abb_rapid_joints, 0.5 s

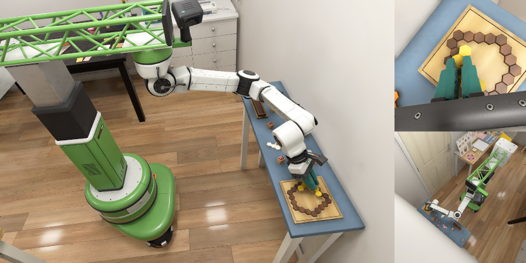R joints -16 72 82 91 -52 -67 145, 854 -346 60, 44 -38 -81, -65 -76 0, 11. Torso joints 343. Base. Camera 497 -766 834, -5 69 -73, 99 -4 -10
MoveAbsJ [-15.9,71.7,82.4,91.0,-51.9,-67.4,144.9], vmax, fine, tool0;
g_MoveTo 11.4;
Set_torso [343.3];
Set_base [0.0,0.0,0.0];

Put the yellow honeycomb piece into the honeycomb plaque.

MoveAbsJ [-16.0,71.1,82.9,90.9,-51.3,-67.0,144.9], vmax, fine, tool0;
g_MoveTo 0.3;
Set_base [0.0,-0.2,0.0];
